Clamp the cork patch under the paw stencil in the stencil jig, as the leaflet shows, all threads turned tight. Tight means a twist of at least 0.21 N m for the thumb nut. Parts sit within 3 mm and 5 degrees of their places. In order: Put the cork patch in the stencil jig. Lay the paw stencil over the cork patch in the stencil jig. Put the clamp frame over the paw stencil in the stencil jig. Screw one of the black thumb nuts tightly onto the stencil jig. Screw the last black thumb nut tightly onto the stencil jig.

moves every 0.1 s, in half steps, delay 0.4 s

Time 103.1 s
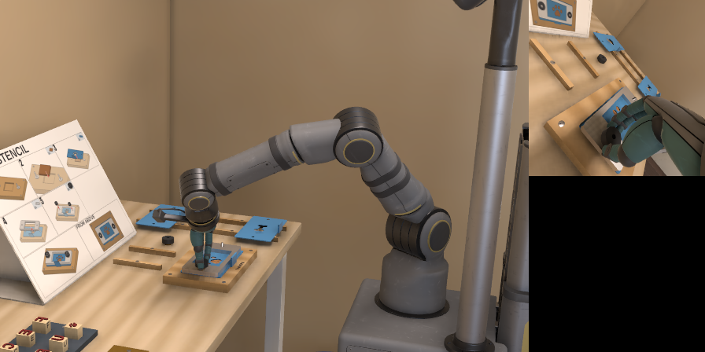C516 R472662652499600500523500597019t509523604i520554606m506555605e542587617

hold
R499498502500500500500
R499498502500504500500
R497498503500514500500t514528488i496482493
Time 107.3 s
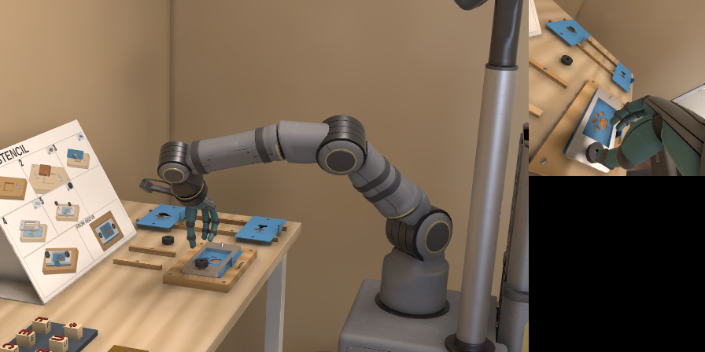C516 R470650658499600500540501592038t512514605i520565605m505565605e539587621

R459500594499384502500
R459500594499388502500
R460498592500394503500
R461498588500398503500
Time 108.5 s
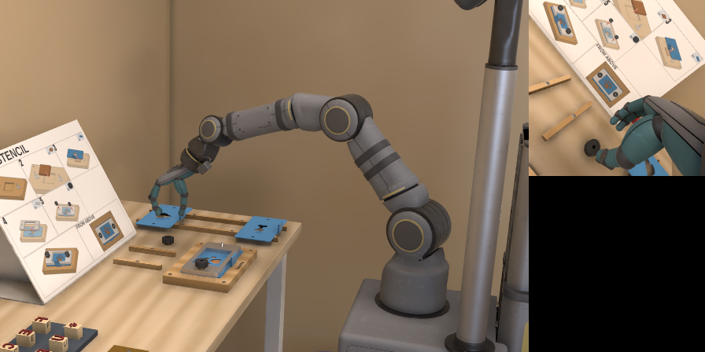C516 R450654703501600500400501510039t512514605i520565605m505565605e541590666

hold
hold
R501514498500488500500
R501528498500476500500
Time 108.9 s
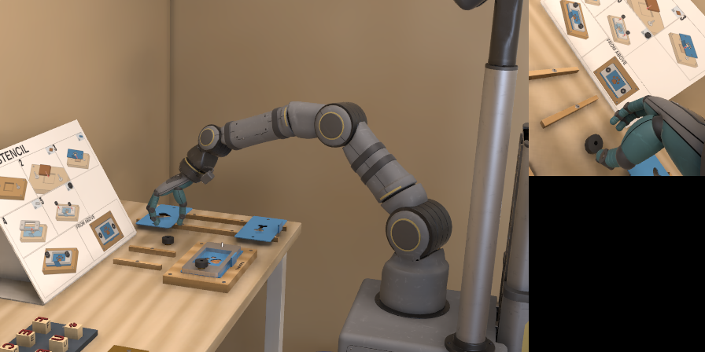C516 R449659704500600499400501505039t512514605i520565605m505565605e541592668

R500540500500474500500
R500540500500480500500
R500538500
R500534500
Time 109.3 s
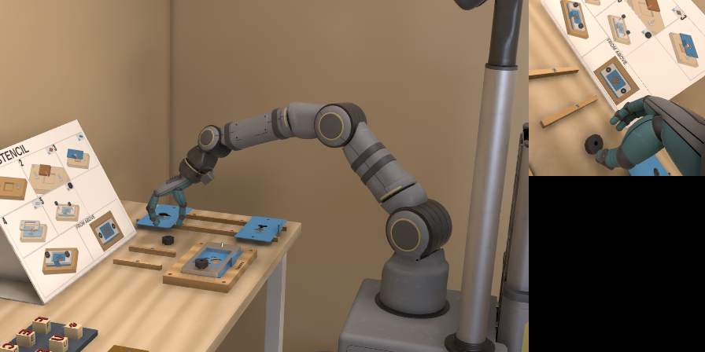C516 R449660704501600499400501501039t512514605i520565605m505565605e541593670

R500522500
hold
hold
R500498500
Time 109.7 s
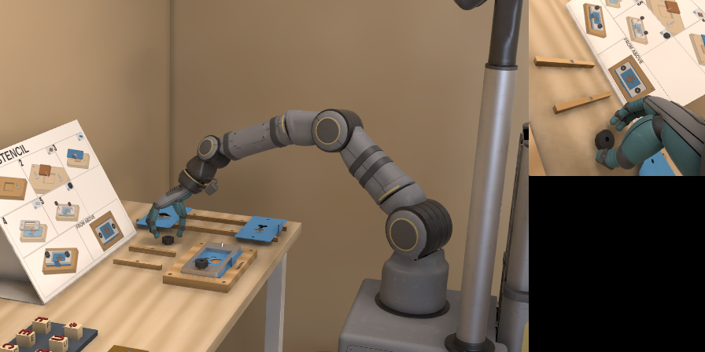C516 R449668704501600500401501489039t512514605i520565605m505565605e540597673

hold
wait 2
Rt500506500i500495500m500495500
hold
Rt500506500i500495500m500495500
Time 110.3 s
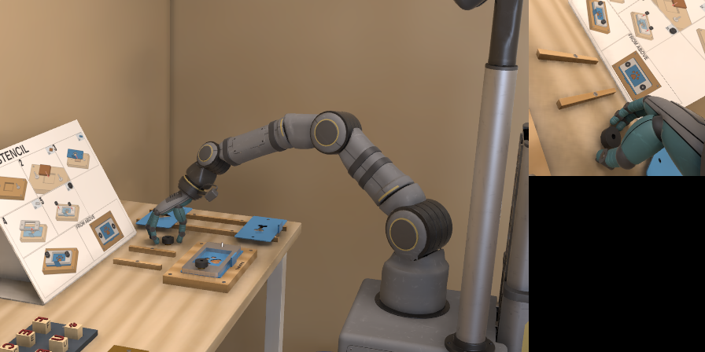C516 R449670704501600500401501490039t512514605i520565605m505565605e539597674

Rt500505500i500495500m500495500
Rt500505500i500495500m500495500
Rt500505500i500495500m500495500
Rt500501500i500499500m500499500
Rt501512497i499495499m500495498
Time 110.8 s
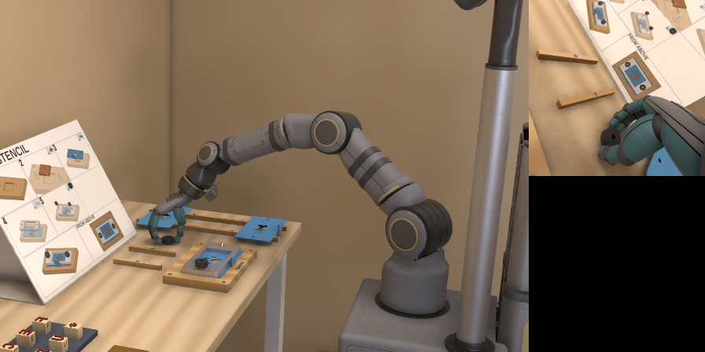C516 R449670704501600500401501490027t513520605i520559605m505559605e539597674

Rt502522492i498491497m499490496
Rt503529488i498486495m499486494
R500494500
R500484500t502520493i499489497m500488495
